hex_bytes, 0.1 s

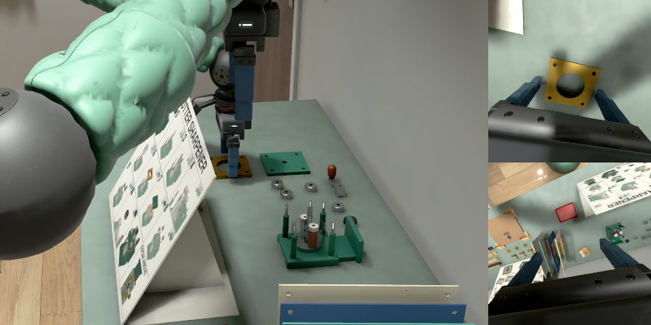R 4 402 961, 0 100 0, -7 0 100, 110. L -15 820 1576, 0 100 0, -16 0 99, 104. Camera 845, 1 46 89, 100 -2 0

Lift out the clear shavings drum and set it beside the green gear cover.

8007FF8008008008000007FE7F96F88008008000F1
